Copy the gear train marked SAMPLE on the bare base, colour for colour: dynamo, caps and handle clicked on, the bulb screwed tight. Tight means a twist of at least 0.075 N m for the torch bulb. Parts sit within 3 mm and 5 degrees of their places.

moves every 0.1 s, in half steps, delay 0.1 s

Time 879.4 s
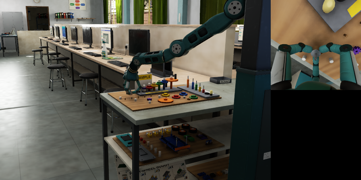C515 R489610669496600503561505421022t500481635i516510636m484509635e557535621

R500454500e502460499
R500468500e497454502
R500484500e495462503
hold
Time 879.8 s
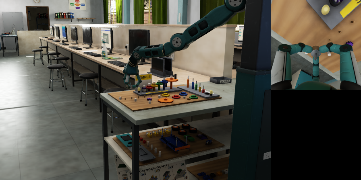C515 R490603669496600503561505421022t500481635i516510636m484509635e557526621

R500500500
hold
hold
R513484502500504500500
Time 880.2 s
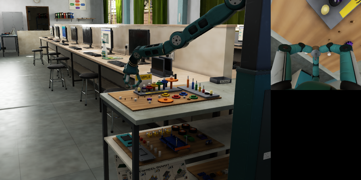C515 R490603669496600503562505421022t500481635i516510636m484509635e556526621

R530474503500512500500
R565480503498528501500
R595490506497540499500t500506497i489493492m511493492
R616500507497548499500t500507497i488492491m512492492
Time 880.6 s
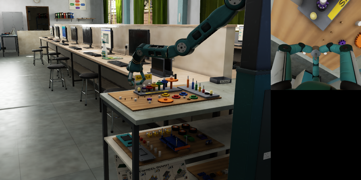C515 R501599670496600503547505412022t500481635i516509636m484509635e567539617

R619502508499550498500t500508496i486491490m514491490
R619506508498552497500i486491490m514491490
R617504509498552497500m514491490
R617506509498552497500i486491489m514491490
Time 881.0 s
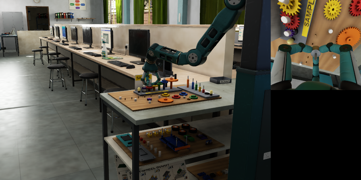C515 R525599672497600503513503401021t500481635i516509636m484509636e581550612

R619506508499552498500
R620506510499552498500
R619506508498550497500
R619508508498550497500
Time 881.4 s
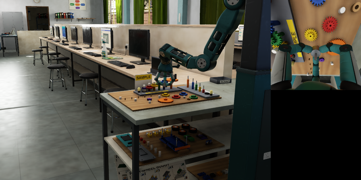C515 R550601673498600503477502403021t500481635i516509636m484509636e592556608

R617508509501552497500
R617508509501552497500
R617508509501550497500
R619508508501550497500t500506497i488492491m512492491
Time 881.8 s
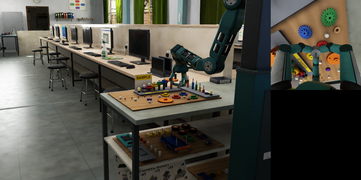C515 R574602674500600503444503417021t500481635i516509636m484509636e601559605

R616510507501550497500t500507496i487491489m513491490
R616510507501550497500i486491489m513491490
R615510508501550497500i486491489m513491490
R612512508501548497500i486491489m513491490
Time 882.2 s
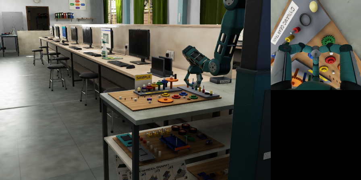C515 R598604676502600503418504443021t500481635i516509636m484509636e608560604

R602516507501544497500
R568526504501528497500
R532534502502514499500
R509528499i486491489m513491489
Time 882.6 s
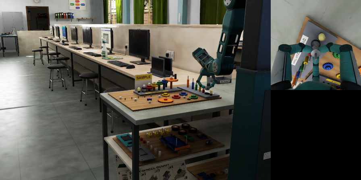C515 R613609677503600503408504462021t500481635i516509636m484509636e611560605

Rt500504498i490493492m509493493
R498500501499500498500i491493492m509493493
Ri491493492m509493493
Ri491493492m509493493
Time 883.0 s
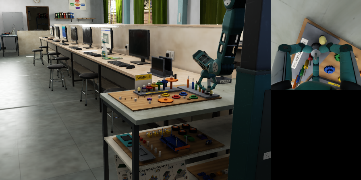C515 R613611677504600503407505463022t500480635i516509635m484509636e611560605

Ri491493493m509493493
R500504500499500503500i491493493m509493493
R498508501497500507500i491493493m509493493
R498512501i491493493m509493494
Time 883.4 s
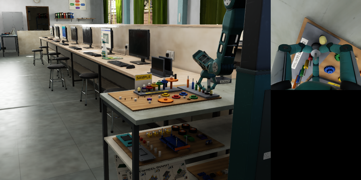C515 R613612677502600502407502463022t500480635i516510635m484509636e611560605

R500512500i491493493m509493494
R500512500t500504499i491493493m509493493
R499512498i491493493m509493493
Rt500504498i490492492m510493492
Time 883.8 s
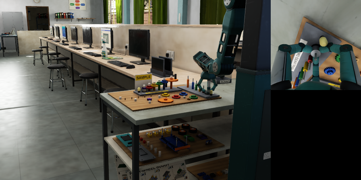C515 R613614677501600502407501463022t500480636i516510635m484509636e611560605

Ri491493493m509493493
Rt500505498i490492493m510493493
Rt500504498i491492493m509493493
R500502500i491492493m509493494
R500514500i491492492m509493493
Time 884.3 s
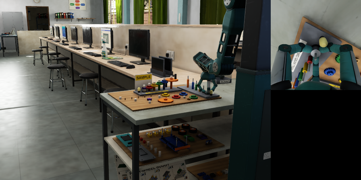C515 R613614677501600502407502463022t500480635i516510635m484509635e611560605

R500524500t500505498i490492492m510492493
R502524499t500506498i489491492m511492492
Rt500507497i487490492m512491492
R502520499t500509495m514492492
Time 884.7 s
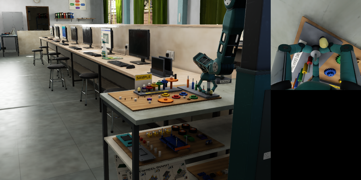C515 R613615677501600503407502463022t500480635i517510634m484509634e611560605

hold
R502518499t500507496i489494494m511494494
R502510499t500502499i496498499m504498499
R502502499t500499500i500500501m500500501
R502500499t500498500i501501500m499501500
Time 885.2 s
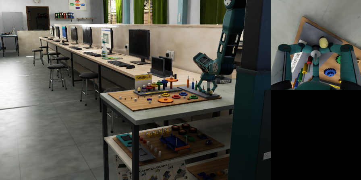C515 R613615677501600502407501463023t500480635i517510634m484510634e611560605

Rt500498500i502501500m498501500
Rt500497500i502501500m498501500
R500496500i502501500m498501500
R500472500
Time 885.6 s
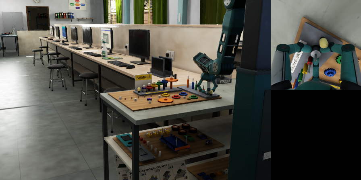C515 R613615677501600502407501463028t500477635i519511634m481511635e611560605

R498448501t500499500m498501500
R487440498500498500500t500498501i502501501m498501501
R473446493500494500500t500498501i502501501m497502501
R441462487498488501500t500498501i503501501
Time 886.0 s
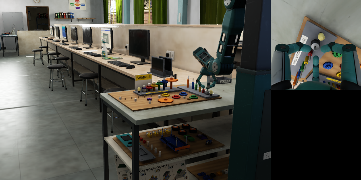C515 R611604676501600502408502461032t500475635i521512635m479512635e611560606

R413480480498484501500i502501501m498501501
R397492475497480499500t500499501
R391498474498480501500
R391502474498480501500i501500501
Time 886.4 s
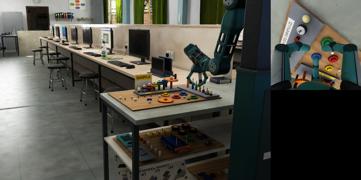C515 R591601672501600501414501449036t500474636i523513636m477513636e605559605

R394504475498480501500
R394506475498478501500
R392506476499480503500
R393508473499480503500
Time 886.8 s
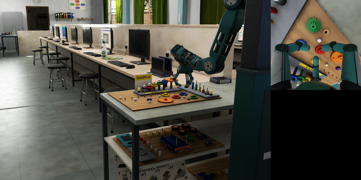C515 R569602666501600501422501437036t500473637i523513636m477513636e597558606

R393510473501480502500
R394512475500480500500
R394512475498480501500
R394514475499480503500
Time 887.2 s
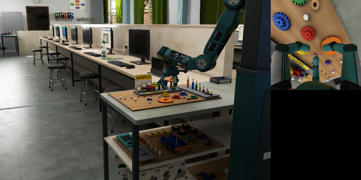C515 R546605661501600501432501427036t500473637i523513636m477513636e586553608

R394518475499480503500
R397522475498480501500
R402524477498480501500
R427530483501486502500
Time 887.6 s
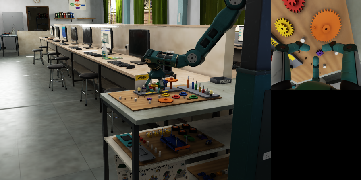C515 R525609656501600500443500418036t500473637i523513636m477513636e572546609

R454534490501492502500
R481524495
R495508499499498503500
hold
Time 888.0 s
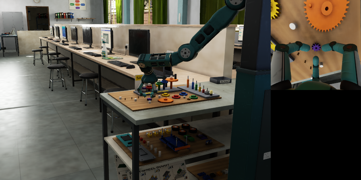C515 R519614655500600500446500416036t500473637i523513636m477513636e566541610

hold
R502518499
R501532497t500503500i498499500m502499500
R501532497t500505500i496498500m504498500
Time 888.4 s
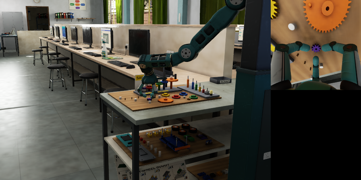C515 R519617655500600500447500415036t500474636i523513636m477513636e566541610

R500520500t500505500
R501510502t500504500i496497500m504498500
Rt500503500i496498500m504498500
R500502500t500498500i499500500m501500500
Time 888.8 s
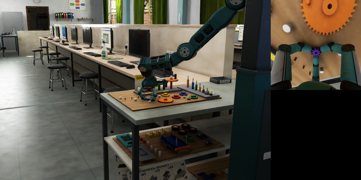C515 R519620655500600500447500415027t500479637i519511637m481511636e565540611

Rt500500499i497498498m503499498
Rt500502497i494497496m505497496
R500498500t500505497i492496495m507496495
R500476500
R505452501
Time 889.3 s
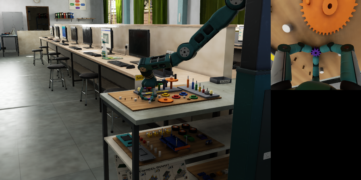C515 R519619655500600500447500415024t500479635i518510635m483510635e566541610

R530452508500506500500i492496496m506496497
R562466514499512498500
R589478521499518498500
R606482525500520500500t500504498
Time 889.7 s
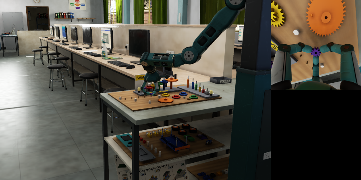C515 R527611657500600500442500418024t500480635i518510635m483510635e576548609

R612484528500522500500
R614486527499522498500
R611486527499522498500
R611488527501522497500
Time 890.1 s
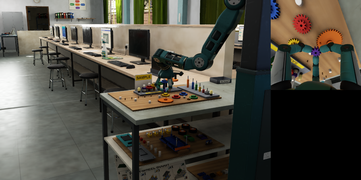C515 R550607662499600500430499428024t500480635i518510635m483510635e590555607

R611488527501522497500
R611490527500522500500
R612490528500522500500
R612490528501522497500
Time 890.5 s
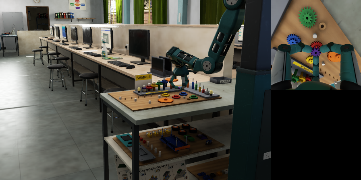C515 R573605667499600500420499440024t500480635i518510635m483510635e601559605

R611490527501522497500
R610492528499522498500
R610494528499522498500
R607494527502520499500
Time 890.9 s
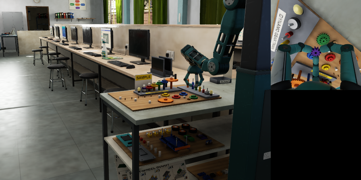C515 R596603673499600499411499454024t500480635i518510635m483510635e608559606

R589504521502516499500
R562512514501512497500
R530510508
R509502504
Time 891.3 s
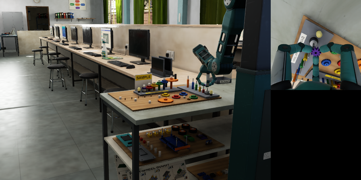C515 R613604677500600500407500464024t500480635i518510635m483510635e611559607

R500500500
hold
hold
R500504500500502500500
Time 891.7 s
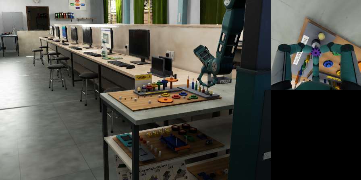C515 R613604677500600500407500464024t500480635i518510635m483510635e611559607

R500510500
R498512501497502499500
R498512501
R500512500
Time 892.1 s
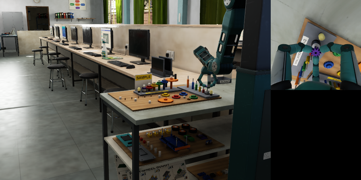C515 R613606677501600499406500465024t500480635i518510635m483510635e611559608

R501512497
R501514497
R500514500
R500512500
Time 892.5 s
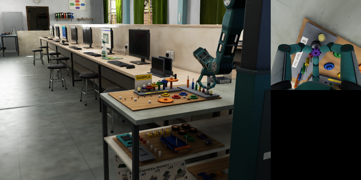C515 R613609677501600499406500465024t500480635i518510636m483510635e611559607

R500512500t500503499i493496496m505498498
R502512499t500502499i494497497m504499499
R502512499m504499499
R500508500t500502499
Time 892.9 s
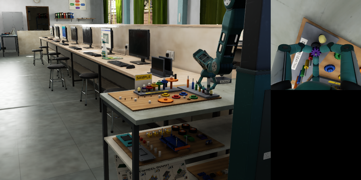C515 R613611677501600499406500465024t500480635i518510636m483510636e611559607

Rm505498498
Rt500503499i493496496m506497497
Rt500504498i492496495m507497496
Rt500503498i493496496m506498497
Rt500501499i497498498m502499499
R502500499t500499500i500500501m500500501
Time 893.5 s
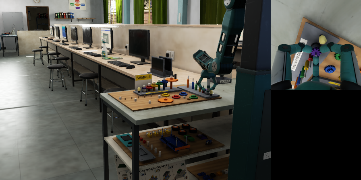C515 R613611677501600499406500465026t500479635i519511636m482510636e611559607

Rt500499500i501501500m499501500
R500500500t500498500i502501500m498501500
Rt500497500i502501500m498501500
R500498500t500496500i503502500m497502500
R500478500i502501500
R500454500t500499500i501500500
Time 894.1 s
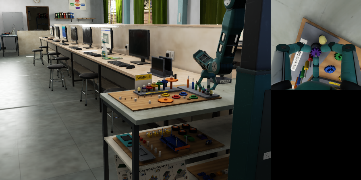C515 R613611677501600499406500465032t500475635i521512636m480512636e611559607

R487448498500492500500t500499501i501501501m498501501
R469460495500484500500t500499501
R440482489500468500500
R415498483501452502500
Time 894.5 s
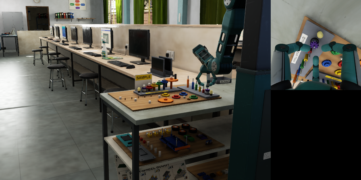C515 R609602676501600499409500458035t500474636i523513637m478513636e610559607

R399510479501444502500
R394514479501442502500
R394518479498440501500
R394520479498442501500
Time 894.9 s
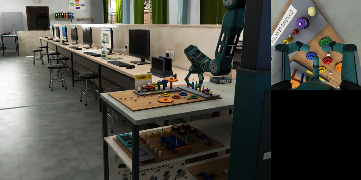C515 R588604672501600500433500426036t500474636i523513637m477513637e606560602

R395520481501442502500
R398524482502444503500
R418526484499454503500
R444530489499470503500
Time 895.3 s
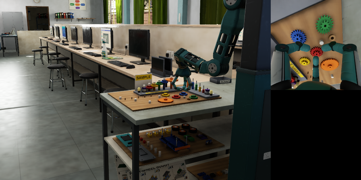C515 R567609668501600500468500405036t500474636i523513637m477513637e602560601

R474522495501484502500
R492510498
hold
hold
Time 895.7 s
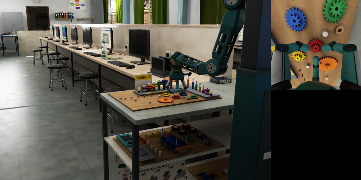C515 R562612667500600500478500402036t500474636i523513637m477513637e602560601

R500516500
R498532501t500503501i497498500m503498500
R500532500t500505501i495497500m505497500
R501518502t500505500
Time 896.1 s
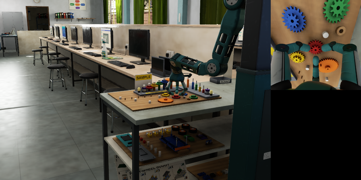C515 R562616667500600500478500402033t500475637i522512637m479512637e602560601

R500508500t500504500i496497500m504498500
R500504500t500499499i499499499m501499499
Rt500501498i496498497m504498497
Rt500503497i494496496m506496496
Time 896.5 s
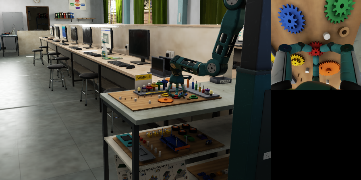C515 R562618667500600500478500402026t500478636i519511637m482511636e602560601

Rt500504497i493496496m507496496
R501498502
R504482502500502500500t500503499
R513464506500508500500
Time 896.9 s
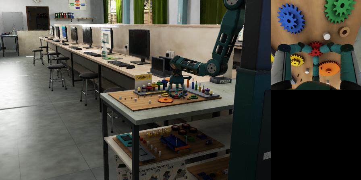C515 R562618667500600500478500402024t500479635i518510635m483510635e602560601

R537456515500522500500
R565456524500538500500
R584458531500548500500
R592460536500554500500
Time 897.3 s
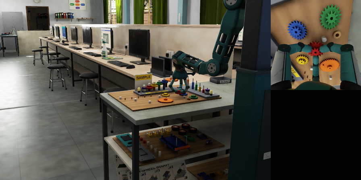C515 R571609671500600500459500409024t500479636i518510635m483510635e604560602

R593462538500554500500
R593462538499556498500
R593464538499556498500
R593466538499556498500
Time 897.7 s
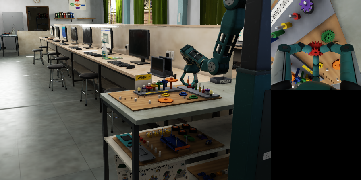C515 R591601678499600500427500431024t500479636i518510635m483510635e606558609

R588472534499552498500
R578482530499546498500
R551506519499530498500
R524526509
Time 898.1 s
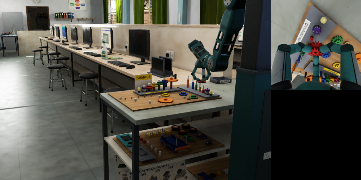C515 R608596685499600500408499461024t500479636i518510635m483510635e608556617

R505524501502502499500
R500510500
hold
hold
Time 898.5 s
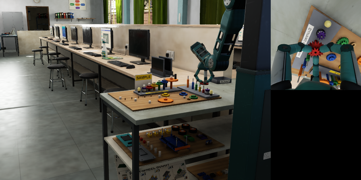C515 R609600685500600500407500463024t500479636i518510635m483510635e609556616

R498504501499502498500
R497508499
R496510500501502497500
R497510499501500497500i494495497m505496498
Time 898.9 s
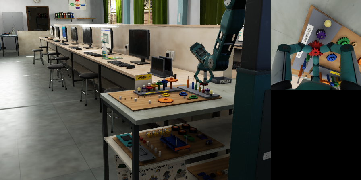C515 R609601685501600500407501464024t500479636i518510635m483510635e608556616

R500512500t500503498i494495497m505496498
R500512500i494495497
R500512500i494495496m505496497
R500512500i494495496m505496497
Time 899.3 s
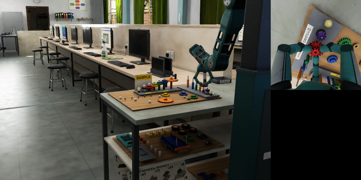C515 R609604685502600500407502464024t500479635i518510636m483510636e608556616

R500512500i494495496m505496496
R500512500i495495496m505496496
R500512500i495495496m505496496
R500512500i495495496m505496497
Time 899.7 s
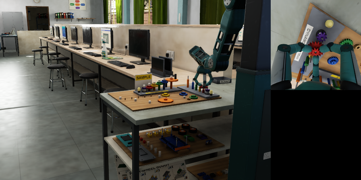C515 R609606685502600500407502464024t500479635i518510636m483510635e608556616

R502512499i495495496m505496497
R502512499i495495496m505496497
R500512500i495495497m505496497
Ri495495497m505496497
